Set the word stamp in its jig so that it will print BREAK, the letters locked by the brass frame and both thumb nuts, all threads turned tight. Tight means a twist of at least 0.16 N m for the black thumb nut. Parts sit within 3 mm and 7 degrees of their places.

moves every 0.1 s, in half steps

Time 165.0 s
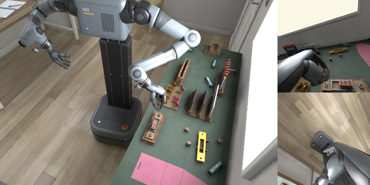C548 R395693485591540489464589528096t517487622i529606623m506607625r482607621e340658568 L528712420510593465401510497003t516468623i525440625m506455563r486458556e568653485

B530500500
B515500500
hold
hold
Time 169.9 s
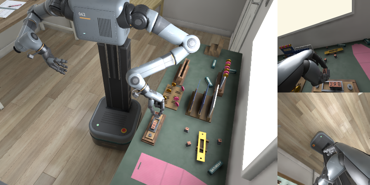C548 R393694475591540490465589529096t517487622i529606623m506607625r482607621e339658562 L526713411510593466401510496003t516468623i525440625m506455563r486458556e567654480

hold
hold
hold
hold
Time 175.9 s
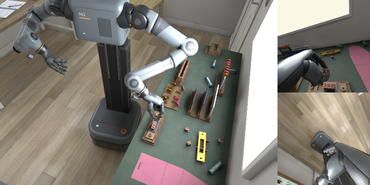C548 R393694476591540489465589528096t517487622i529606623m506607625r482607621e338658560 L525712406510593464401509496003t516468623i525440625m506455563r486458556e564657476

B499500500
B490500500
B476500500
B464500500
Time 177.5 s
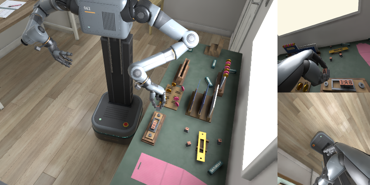C548 R397694493591540489465589529096t517487622i529606623m506607625r482607621e342658578 L529712424510593465401510497003t516468623i525440625m506455563r486458556e568656493

L508498527
L506502525500500498500
L503504514500500498500
hold
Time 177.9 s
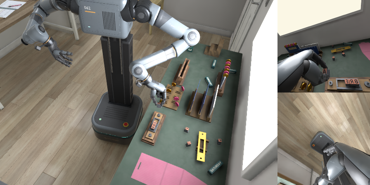C548 R397694493591540489465589528096t517487622i529606623m506607625r482607621e342658578 L530712429510593465401510497003t516468623i525440625m506455563r486458556e569655496

hold
hold
L500498502 B501500500
B510500500
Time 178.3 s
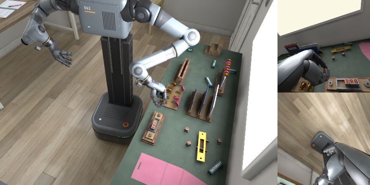C548 R397693493591540489465589528096t517487622i529606623m506607625r482607621e342658577 L530712428510593465401510497003t516468623i525440625m506455563r486458556e570655496

B525500500
B537500500
B539500500
B531500500
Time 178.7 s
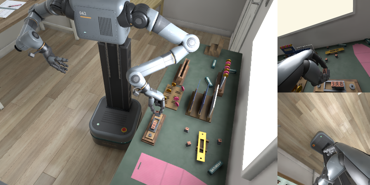C548 R393694477591540489465589529096t517487622i529606623m506607625r482607621e339658564 L526713412510593466401510497003t516468623i525440625m506455563r486458556e567655483

B515500500
hold
hold
hold
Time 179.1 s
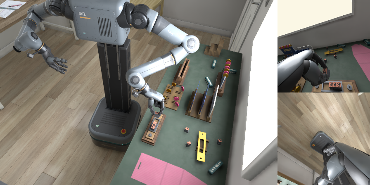C548 R393693477591540489464589528096t517487622i529606623m506607625r482607621e338658560 L526712413510593465401510497003t516468623i525440625m506455563r486458556e566655479

hold
hold
hold
hold
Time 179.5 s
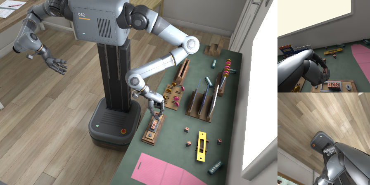C548 R393694476591540489465589529096t517487622i529606623m506607625r482607621e338658560 L526712411510593466401510497003t516468623i525440625m506455563r486458556e566655479

hold
hold
L497500486
L495498477
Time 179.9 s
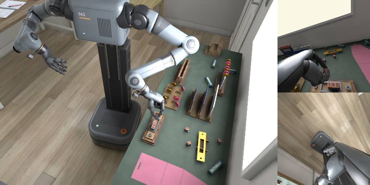C548 R393694476591540489465589529096t517487622i529606623m506607625r482607621e338658561 L526712410510593465401510497003t516468623i525440625m506455563r486458556e565655478

L494498475
L495502477498500500500
L497502486
L499502496498500500500
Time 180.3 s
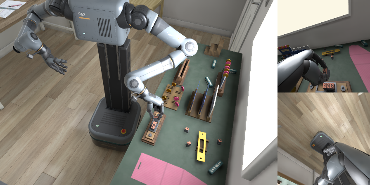C548 R393694476591540489465589528096t517487622i529606623m506607625r482607621e338658561 L525712406510593465401510496003t516468623i525440625m506455563r486458556e563657476

hold
hold
B499500500
B490500500
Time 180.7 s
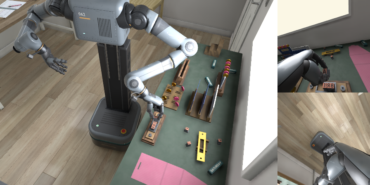C548 R393694476591540489465589529096t517487622i529606623m506607625r482607621e338658561 L525712406510593464401510496003t516468623i525440625m506455563r486458556e564657476

B475500500
B463500500
B461500500
B470500500
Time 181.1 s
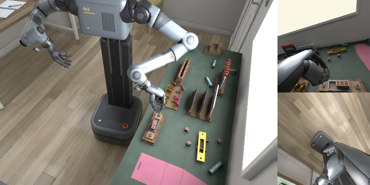C548 R397693493591540489464589528096t517487622i529606623m506607625r482607621e341658574 L528712422510593464401509496003t516468623i525440625m506455563r486458556e567657489

B485500500
hold
hold
hold
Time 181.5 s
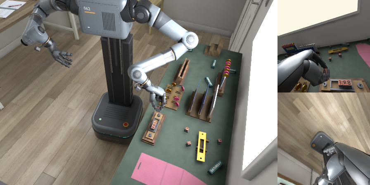C548 R397694492591540489465589529096t517487622i529606623m506607625r482607621e342658578 L528713422510593465401510497003t516468623i525440625m506455563r486458556e567657493

hold
hold
hold
hold
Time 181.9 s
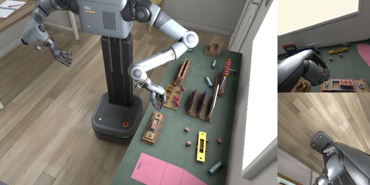C548 R397694493591540489465589528096t517487622i529606623m506607625r482607621e342658578 L529712423510593464401510496003t516468623i525440625m506455563r486458556e567657493

L501500506502500500500t505484495
L504496519
L506498527502500500500
L506502527
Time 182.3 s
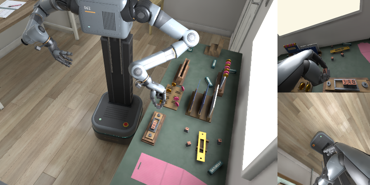C548 R397694493591540489465589528096t517487622i529606623m506607625r482607621e342658578 L529712427510593465401510497003t518468624i525440625m506455563r486458556e569656495

hold
L500502502
hold
hold
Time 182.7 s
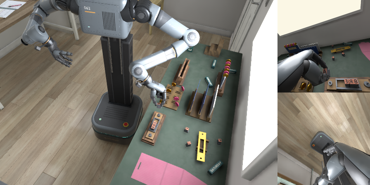C548 R397694493591540489465589529096t517487622i529606623m506607625r482607621e342658578 L530712428510593466401510497003t518468624i525440625m506455563r486458556e569656496

B501500500
B510500500
B525500500
B537500500
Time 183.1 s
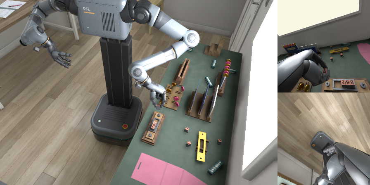C548 R396693488591540489464589528096t517487622i529606623m506607625r482607621e341658573 L528712423510593465401510497003t518468624i525440625m506455563r486458556e568656491

B539500500
B530500500
Lt503484495 B515500500
hold
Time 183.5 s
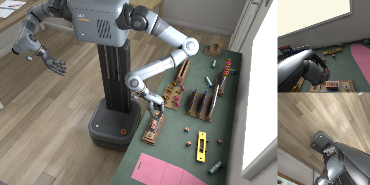C548 R392694474591540490465589529096t517487622i529606623m506607625r482607621e338658560 L525713409511594466401510497003t517468624i525440625m506455563r486458556e565656479

hold
hold
hold
hold
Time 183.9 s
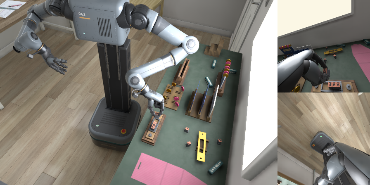C548 R393694476591540489465589529096t517487622i529606623m506607625r482607621e338658561 L526713411510593466401510497003t517468624i525440625m506455563r486458556e565656479

hold
hold
L499496494
L496496481
